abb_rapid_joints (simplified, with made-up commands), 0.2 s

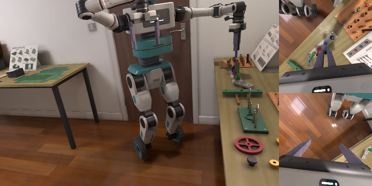R joints 120 50 -98 113 -66 97 -117, 388 -209 1076, 0 0 -100, 0 100 0, 128. L joints 66 78 -62 104 86 -95 38, 409 437 927, 0 0 -100, -24 97 0, 13. Torso joints 361. Base. Camera 1389 -687 1264, -86 34 -39, 42 90 -13
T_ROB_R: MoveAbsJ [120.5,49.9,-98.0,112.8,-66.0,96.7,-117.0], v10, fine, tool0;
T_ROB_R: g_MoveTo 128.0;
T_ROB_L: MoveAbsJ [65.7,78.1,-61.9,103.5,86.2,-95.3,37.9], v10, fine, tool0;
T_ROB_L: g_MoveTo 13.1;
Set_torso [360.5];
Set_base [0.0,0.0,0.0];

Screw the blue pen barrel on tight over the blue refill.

T_ROB_L: MoveAbsJ [64.9,78.1,-62.3,103.6,85.9,-94.3,37.9], v20, fine, tool0;
T_ROB_L: g_MoveTo 0.0;
Set_base [-0.3,-0.1,0.0];
